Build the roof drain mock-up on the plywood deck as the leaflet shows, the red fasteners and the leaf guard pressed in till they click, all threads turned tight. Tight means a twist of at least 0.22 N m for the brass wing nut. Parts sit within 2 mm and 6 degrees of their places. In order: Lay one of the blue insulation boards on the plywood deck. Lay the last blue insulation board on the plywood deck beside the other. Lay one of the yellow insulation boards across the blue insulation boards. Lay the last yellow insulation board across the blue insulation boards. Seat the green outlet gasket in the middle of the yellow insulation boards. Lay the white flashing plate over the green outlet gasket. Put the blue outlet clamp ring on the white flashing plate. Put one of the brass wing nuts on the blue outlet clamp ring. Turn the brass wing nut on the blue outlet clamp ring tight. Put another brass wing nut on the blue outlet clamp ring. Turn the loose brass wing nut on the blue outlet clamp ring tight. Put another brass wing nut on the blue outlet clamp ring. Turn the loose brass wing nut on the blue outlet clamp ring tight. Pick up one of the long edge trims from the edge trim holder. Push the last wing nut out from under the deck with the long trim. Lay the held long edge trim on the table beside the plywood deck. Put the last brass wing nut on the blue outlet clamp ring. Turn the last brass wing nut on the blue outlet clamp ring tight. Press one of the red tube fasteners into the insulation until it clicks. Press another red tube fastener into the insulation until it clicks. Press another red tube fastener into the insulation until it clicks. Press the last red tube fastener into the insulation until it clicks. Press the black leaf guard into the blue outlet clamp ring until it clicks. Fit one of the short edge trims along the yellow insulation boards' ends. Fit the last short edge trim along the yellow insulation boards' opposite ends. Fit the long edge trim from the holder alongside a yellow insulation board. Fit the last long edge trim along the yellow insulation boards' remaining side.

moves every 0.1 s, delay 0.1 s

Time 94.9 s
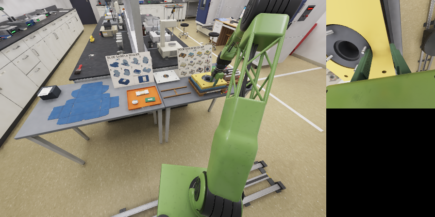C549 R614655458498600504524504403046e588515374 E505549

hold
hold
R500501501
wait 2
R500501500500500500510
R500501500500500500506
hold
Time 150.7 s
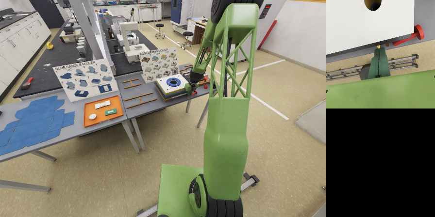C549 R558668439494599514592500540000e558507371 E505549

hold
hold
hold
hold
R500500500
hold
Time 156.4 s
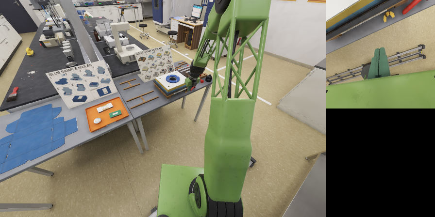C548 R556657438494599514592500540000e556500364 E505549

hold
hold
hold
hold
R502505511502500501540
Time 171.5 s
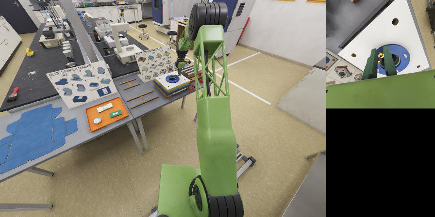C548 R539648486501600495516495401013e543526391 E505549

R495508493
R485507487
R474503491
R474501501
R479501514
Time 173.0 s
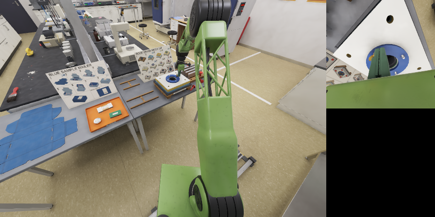C548 R536650481500600500514500401000e542521386 E505549

R475500509
R486500520
R498501526
R512501523
R522501514
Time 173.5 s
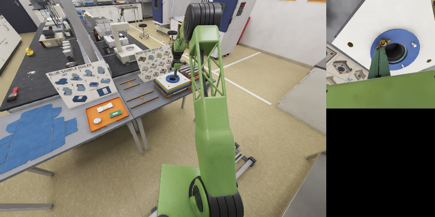C549 R531650490500600500514500401000e539528391 E505549

R525500499
R523500486
R511499477
R499500473
R485500480
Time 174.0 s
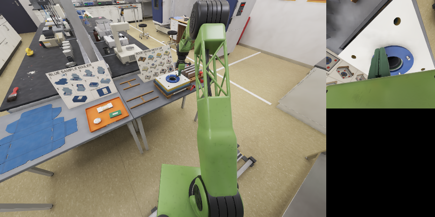C549 R539650483500600500514500401000e544522387 E505549

R476500490
R474501505
R480500517
R494501524
R506501525
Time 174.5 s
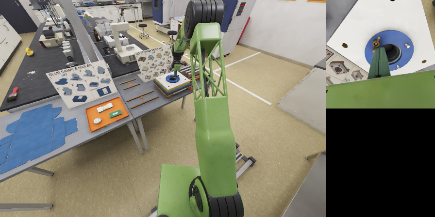C548 R530650486500600500514500401000e538525389 E505549

R519500517
R525501506
R524501492
R517500479
R502499474
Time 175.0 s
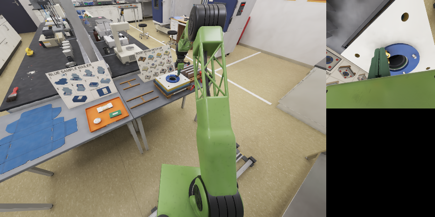C549 R539651487500600500514500401000e544525389 E505549

R490499476
R479500487
R474501499
R477501513
R488500522
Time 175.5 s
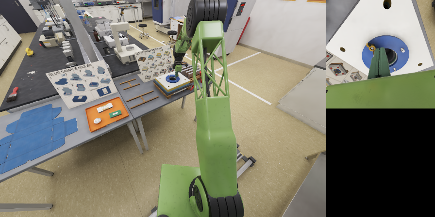C548 R530651483500600500514500401000e539523387 E505549

R502500525
R514501522
R523501510
R526501498
R521499488
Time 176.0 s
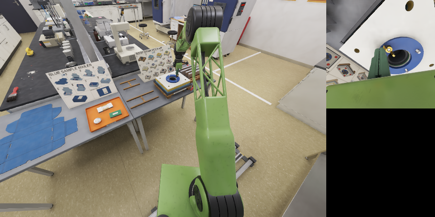C549 R537651490500600500514500401000e543528391 E505549

R511499484
R502500483
R499500485
R496500488
R495500490
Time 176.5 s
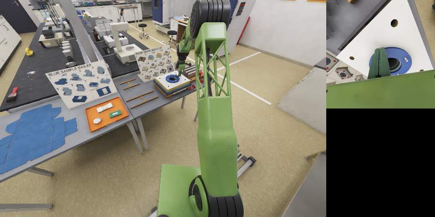C549 R540651483500600501514501401000e544523387 E505549

R493500492
R492500494
R492500496
hold
hold
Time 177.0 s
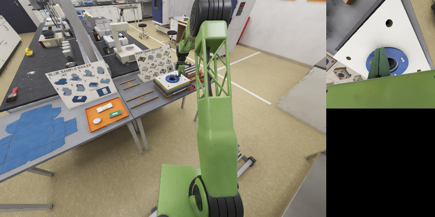C549 R539651481501600501514501401000e543522386 E505549

R496497501
R498493504
R498488505
R497487502
R497490500
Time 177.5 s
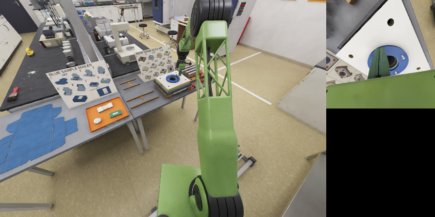C549 R540647483501600500514500401000e544521386 E505549

R500496500
hold
hold
hold
hold
hold
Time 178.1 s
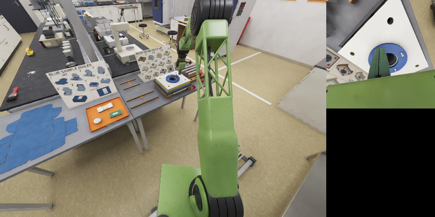C549 R539646483500600500514500401000e544521385 E505549

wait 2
R501491499502509502540
R501483496504519505540
R507485482506528508540
R512495468506535511540
R515497459505538514540
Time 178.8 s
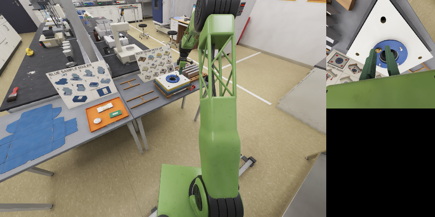C549 R541641477492599508481506402037e549510376 E505549

R515497458504538515540
R515499459503536516540
R514499460502535516531
R513499464500531516500
R512498468499527515500
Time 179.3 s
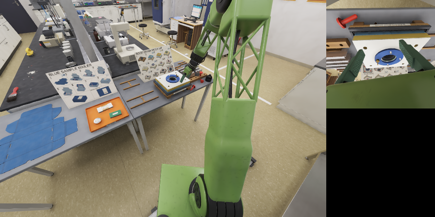C548 R549640455476594526422497437104e559496359 E505549

R512499470498526515500
R510499470498525516500
R510501471497525517500
R510504473496525518500
R508510477496526520500
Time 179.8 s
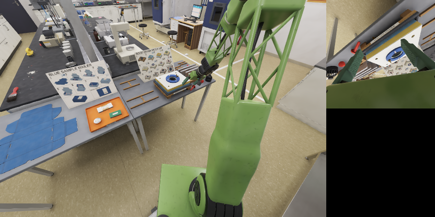C549 R555640439464585537407469481104e567491350 E505549

R506517482495527522500
R503527490493528524500
R500536496492528527500
R499544500491528529500
R499545502490527530500
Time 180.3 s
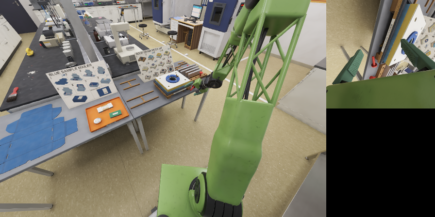C549 R557654432451571550434432532104e579503364 E505549

R498542502490524528500
R498538502491520526500
R499528501493515520500
R500520501495509514500
R499509500497504508500
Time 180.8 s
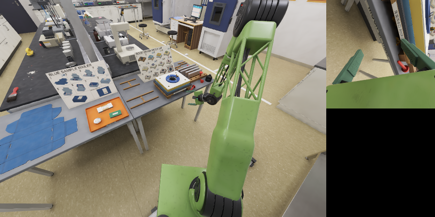C549 R556674433443556560486421560104e589525383 E505549

R500504500
hold
hold
hold
hold
hold
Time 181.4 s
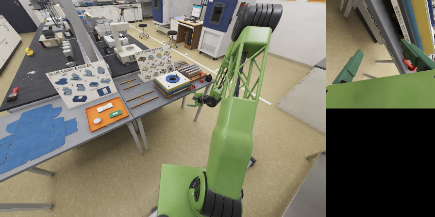C549 R556675433441554561491422561104e590526384 E505549

R491499495497503502460
R480499490493506504460
R466498484489509507460
R458498480486511510460
R452498476485512511464
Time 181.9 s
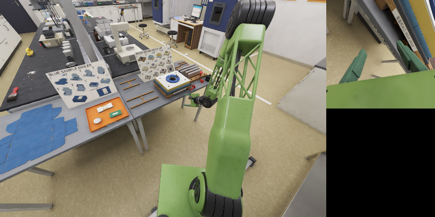C549 R543675427443557559508432573067e578523384 E505549

R452498476485513510500
R457498479486512509500
R465498483488510508500
R475499488492507506500
R483499491495505504500
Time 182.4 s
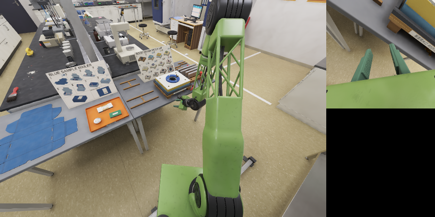C548 R522674417446562557533453582045e557519384 E505549

R492500496
R497500499499500500500
hold
hold
hold
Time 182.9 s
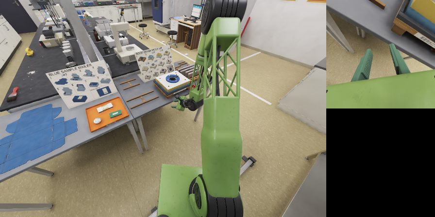C549 R520674416446562557535456582045e554519384 E505549

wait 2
R500494501507495496473
R500487502515489492500
R502486507522485487500
R505488513528483484500
R507492518530482482500
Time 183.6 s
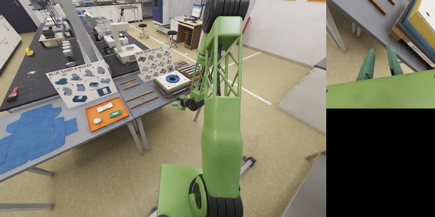C548 R520669418445555562513432572018e556519384 E505549

R509495521531483481500
R509497523531484480500
R510497523531485479500
R510497522532487478500
R510497523533488477500
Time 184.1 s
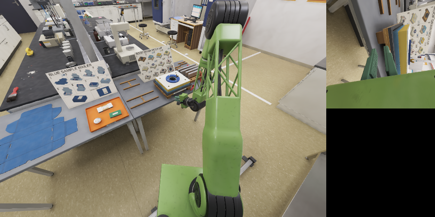C548 R525666430442538572465409521018e563527390 E505549

R510497523533489476500
R510496524533490476500
R510498522533492476500
R508502518532494476500
R506506512530495477500
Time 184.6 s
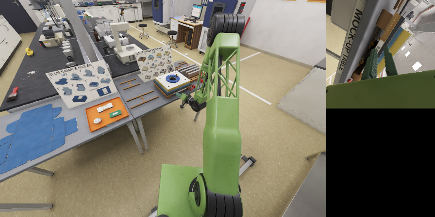C549 R531665442441519578430440462018e569539398 E505549

R503511508530497477500
R502514503528498478500
R500514501522499483500
R500509500516500488500
R499505500509500494500
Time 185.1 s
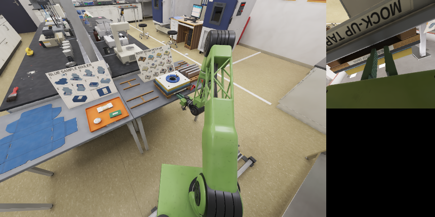C548 R532671445441503581419494442018e571555407 E505549

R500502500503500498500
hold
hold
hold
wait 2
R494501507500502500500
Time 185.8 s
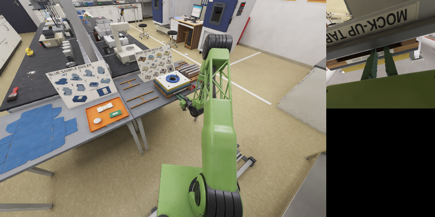C549 R532672445442501581419500442018e571556408 E505549

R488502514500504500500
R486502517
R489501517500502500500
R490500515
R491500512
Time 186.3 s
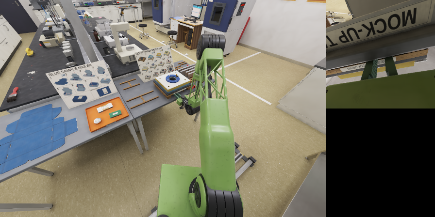C549 R526673453445501583417500445018e561556409 E505549

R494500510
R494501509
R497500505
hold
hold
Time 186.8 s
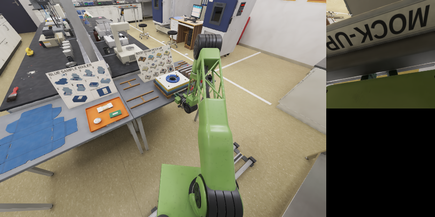C548 R523672457445501584416500445018e559556409 E505549

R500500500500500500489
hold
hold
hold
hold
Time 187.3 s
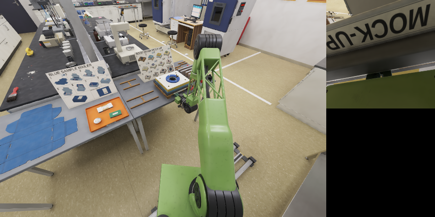C549 R524672457445501584416500445004e559556409 E505549

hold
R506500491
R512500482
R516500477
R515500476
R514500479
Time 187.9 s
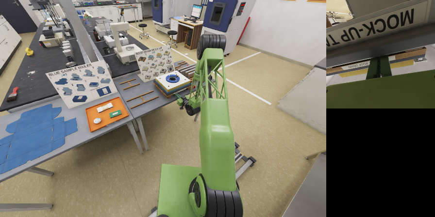C549 R529672447445502584416500445004e566557409 E505549

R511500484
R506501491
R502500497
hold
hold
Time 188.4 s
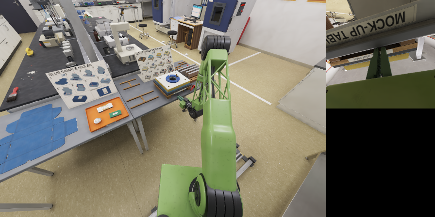C549 R532672443445501584416500445004e570558409 E505549

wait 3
R507500505499504500540
R515500509498509499540
R520499512498512499540
R522499513499513499500
R523499514500513500500
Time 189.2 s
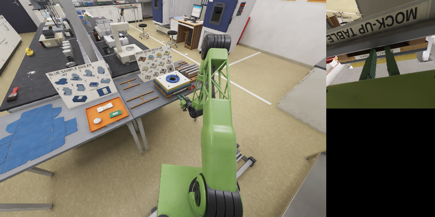C548 R539672447457504590410500457037e569556408 E505549

R523499513501513500500
R520499511501512500500
R515499508501509501500
R508499504501505501500
hold
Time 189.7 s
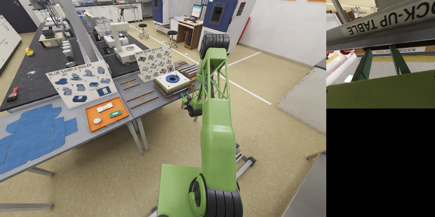C548 R549672453474502597403499474045e567556408 E505549

R500500500
hold
hold
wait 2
R497502507500501499500
R495504515
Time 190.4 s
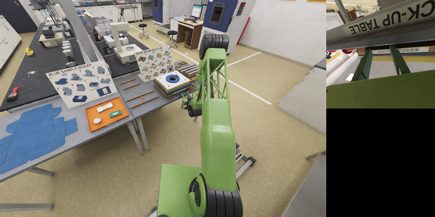C548 R549672453476502597403500476045e566556409 E505549

R494503519
R496501518
R496499515
R497500512
R498500510
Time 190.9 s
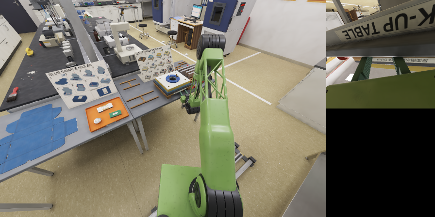C549 R547673462476502597403500476045e562556409 E505549

R498500508
R499500505
hold
hold
R500500499500500500486
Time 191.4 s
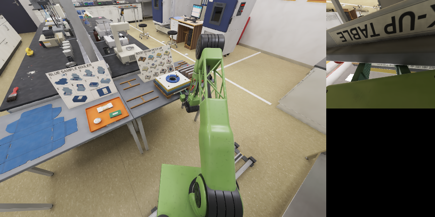C549 R546673465476502597403500476045e562556409 E505549

hold
R500500500
hold
hold
R500500500500500500495
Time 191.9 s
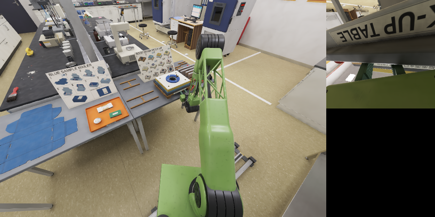C549 R546673465476502597403500476035e562556409 E505549

hold
hold
R502499491
R504499482
R506499475
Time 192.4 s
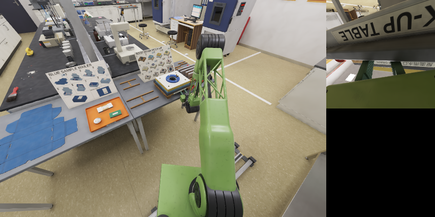C548 R547672461476502597403500476035e563556409 E505549

R507498473
R506489475500496500500
R502476480500492500500
R499461485499488500500
R498452489497485499500
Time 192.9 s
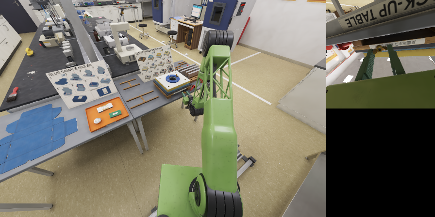C549 R549663449467503594406500467035e572546402 E505549

R498458493491488497500
R498472497485493494500
R499479499482497493500
R501481498481498493500
R498484500480498492500
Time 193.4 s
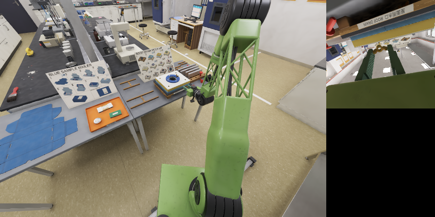C548 R548647447457529585411498455035e573514377 E505549

R495488504479498492500
R494489505478498492500
R495491505480498492500
R495495505484498494500
R494500507488499495500
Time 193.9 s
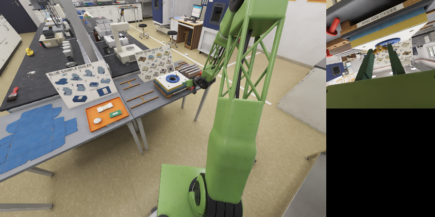C548 R545642449459560569412493453035e566499361 E505549

R494502507490499496500
R493501506490499497500
R494502507490499497500
R494501507490499496500
R494501507490499496500
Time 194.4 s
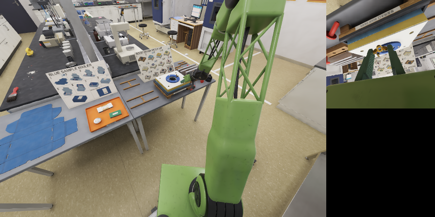C549 R542643453463576553412490453035e560496359 E505549

R494501506491499497500
R494502507491499497500
R494501507491498497500
R494501507491499497500
R494501506491499497500
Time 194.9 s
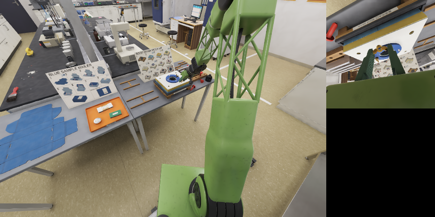C548 R539643457467586538413487453035e556498361 E505549

R494502506491499497500
R494502506492499497500
R494501507492499497500
R494501507491499496500
R492502509487498496500
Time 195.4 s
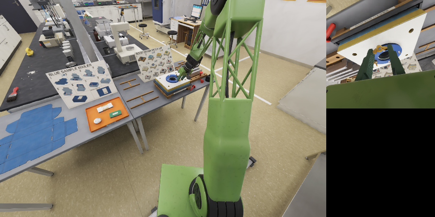C548 R535644461471593523413485454035e552502366 E505549

R489502512483498495500
R487502514481498493500
R488501512483498494500
R491500510485498495500
R495500507490499497500
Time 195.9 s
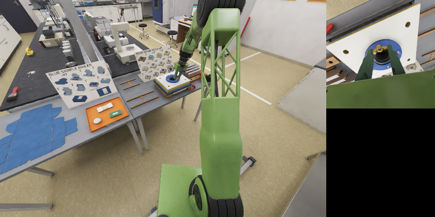C548 R530644467481598492413479456035e545514379 E505549

hold
hold
hold
hold
hold
hold
